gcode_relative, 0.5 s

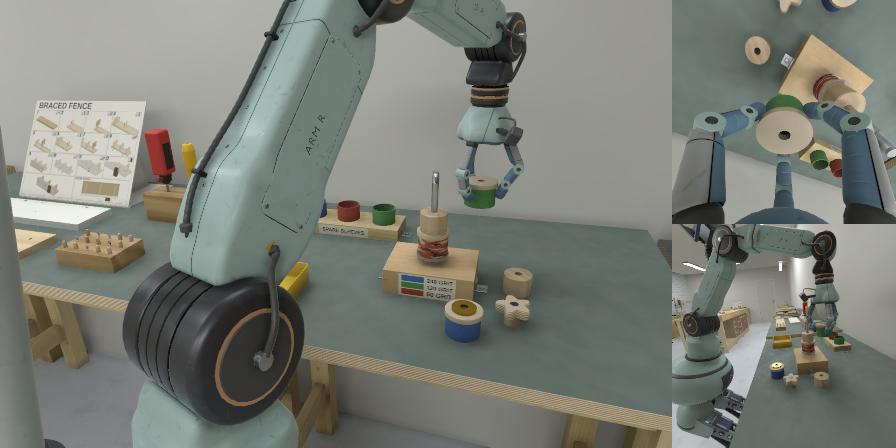R 504 -188 177, 0 1 -100, 0 100 1, 48, tips 0 -32 147, 28 17 146, -28 16 147. Base. Camera -312 -226 458, 86 33 -40, 34 -94 -5

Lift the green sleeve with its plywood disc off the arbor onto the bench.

G91 G1 X32.7 Y-50.0 Z-95.7 A0.0 B0.0 C0.0 S33.3
M100 (middle) 1.2 -0.3 -0.5
